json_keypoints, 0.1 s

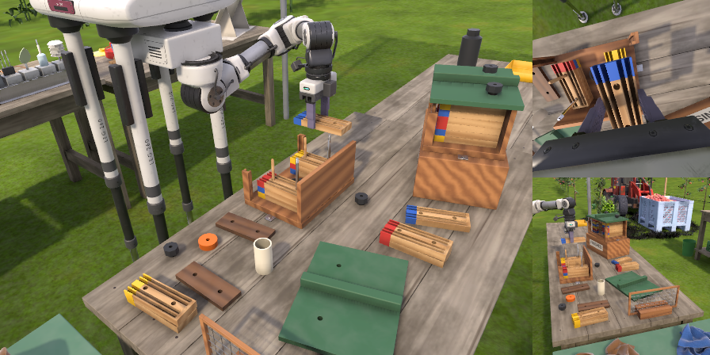R 564 114 201, 1 0 -100, -2 100 0, 55. Base. Camera 1127 -766 672, -55 64 -53, 77 63 -5
{"arm": {"points": [563.2, 113.9, 321.4, 564.8, 76.9, 201.2, 563.4, 152.1, 201.5]}, "base": [0.0, 0.0, 0.000]}

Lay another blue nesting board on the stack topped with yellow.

{"arm": {"points": [550.4, 113.5, 310.9, 550.5, 81.2, 191.0, 550.2, 145.4, 190.9]}, "base": [0.0, 0.1, 0.000]}
